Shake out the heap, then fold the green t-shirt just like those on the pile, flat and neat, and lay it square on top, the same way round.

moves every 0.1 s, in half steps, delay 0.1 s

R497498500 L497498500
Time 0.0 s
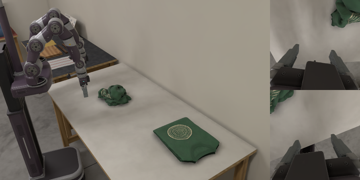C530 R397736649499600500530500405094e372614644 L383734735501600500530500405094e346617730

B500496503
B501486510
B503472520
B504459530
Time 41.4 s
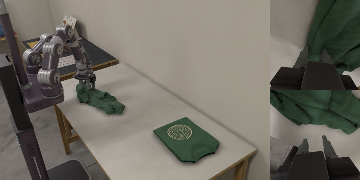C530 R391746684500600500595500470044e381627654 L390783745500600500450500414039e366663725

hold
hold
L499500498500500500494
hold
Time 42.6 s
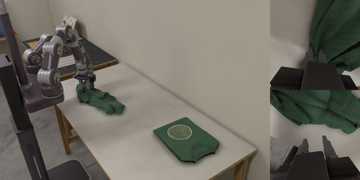C530 R391746684500600500595500470044e381627654 L390783745500600500450500414010e366663725

hold
hold
L499500498500500500495
L499500498500500500495
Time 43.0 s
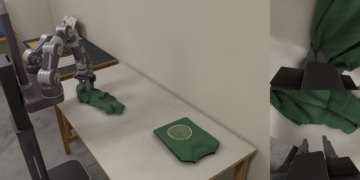C530 R391746684500600500595500470044e381627654 L390783745500600500450500414007e366663725

hold
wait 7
L503482503500496500500
L507466508500490500500
L508458509502488499500
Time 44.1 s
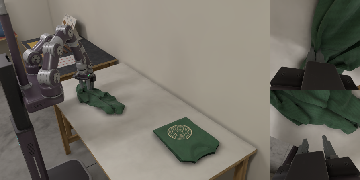C530 R391746684500600500595500470044e381627654 L391780746500600500452500412007e366661725

L509460511502488499500
L514470517501480502500
L517482522500470503500
L520488525500466500500
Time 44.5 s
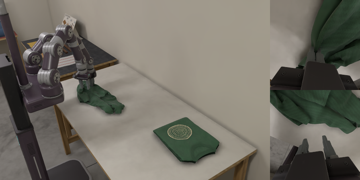C530 R391746684500600500595500470044e381627654 L394773750500600500467500406007e365658725

L520490525500464500500
L520490525500464500500
L521488527502464499500
L520488525502466499500
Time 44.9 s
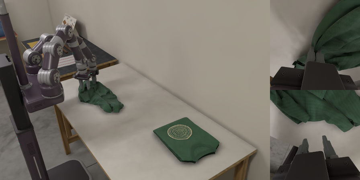C530 R391746684500600500595500470044e381627654 L398772756500600500490500401007e366660727

L521488527502466499500
L520490525500464500500
L518490524500466500500
L510492515502480499500
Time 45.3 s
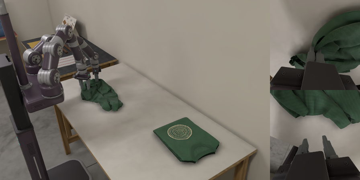C530 R391746684500600500595500470044e381627654 L402770762500600500516500401007e366663729

hold
hold
hold
hold
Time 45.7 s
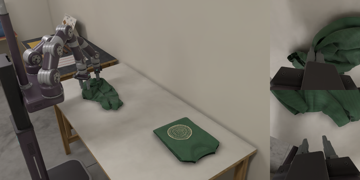C530 R391746684500600500595500470044e381627654 L403769763501600500522500402007e366663729

hold
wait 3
L500496497500498500500
hold
hold
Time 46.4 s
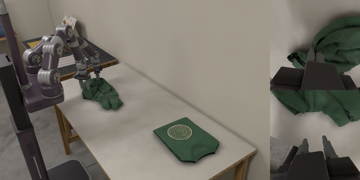C530 R391746684500600500595500470044e381627654 L403769763501600500522500402007e366663729

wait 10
R494508527506494500500 L500498497500508500500
R488516556510488499497 L502498496500516500500
R484520567511486498500 L503498497500520500500
R484520567513486497500 L503498497500520500500
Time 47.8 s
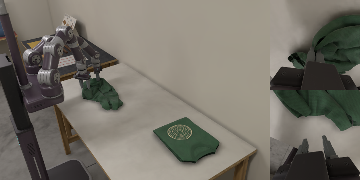C530 R389750694501600505597500477041e379631658 L403769763501600500512500401007e366664729

R484520567513486497500 L503498497501520502500
R484520567513486497500 L503496495501520502500
R484520567513486497500 L503496495500520500500
R485518568513486497497 L503498497500520500500
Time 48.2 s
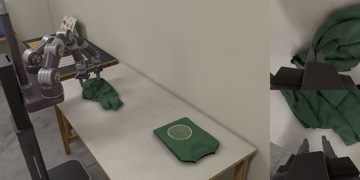C530 R386754707502599512599499486041e376639664 L404769763500600500499500400007e367664728

R484518570514484498500 L503498497500520500500
R484518567514486498500 L503498495500520500500
R484518567513486497500 L503496495500520500500
R484518567513486497500 L505496496500520500500
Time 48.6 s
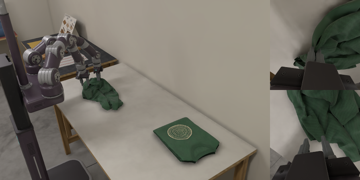C530 R383759724502598522600498498038e374648669 L405769762500600500482500402007e367664728

R484520567513486497500 L503496497500520500500
R483520568514486498497 L503498497500520500500
R483518568514484498500 L503498497500520500500
R486516563513486497500 L503498495500518500500
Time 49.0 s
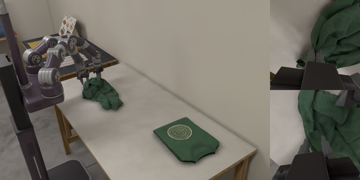C530 R380763737502596529600496507035e372659673 L406769762500600500469500405007e368665728

R490510538509492498500 L502496496500512500500
hold
hold
hold
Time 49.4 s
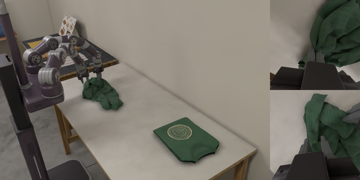C530 R378766745501594534599494512035e371663674 L406769762500600500462500407007e368665728

hold
hold
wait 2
R495512504501504502505
R489526509501506502509
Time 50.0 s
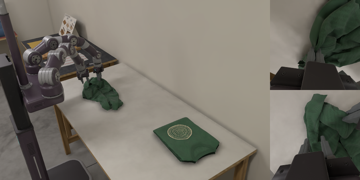C530 R378767745501594534599495511036e371665675 L406769762500600500462500407007e368665728

R488532511501508502500
R489530512501508502500
R492526507
R497522500501502502500
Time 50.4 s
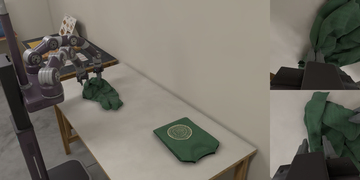C530 R376773748502594534600496506044e370673676 L406769762500600500462500407007e368665728

R502518499
R502518499
R499518498
R499518498
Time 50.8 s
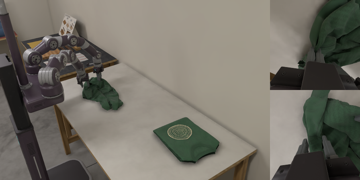C530 R376778748501594534600497506044e370678676 L406769762500600500462500407007e368665728

hold
R500500497
hold
hold
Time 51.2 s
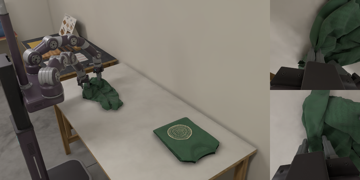C530 R376780748501594535600496506044e370680676 L406769762500600500462500407007e368665728

hold
hold
R499498496500500500489
hold
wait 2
